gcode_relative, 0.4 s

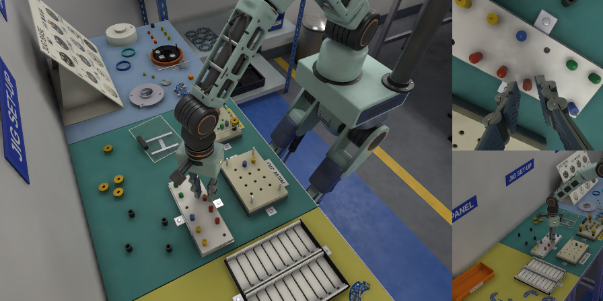R 554 114 52, 0 0 -100, 68 -74 0, 25. Base. Camera 724 527 756, -32 -56 -77, -87 49 0

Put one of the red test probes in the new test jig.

G91 G1 X0.0 Y-0.1 Z-7.1
